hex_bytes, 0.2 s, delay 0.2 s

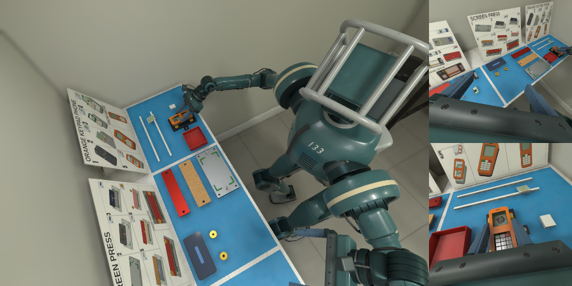R -255 941 723, -72 59 -36, -45 0 89, 47. L 141 657 56, -77 62 18, 28 8 96, 110. Base. Camera 988, -8 86 51, 100 9 0

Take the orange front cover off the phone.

8C077E8C1800800800AC3800800800800800800000800800800
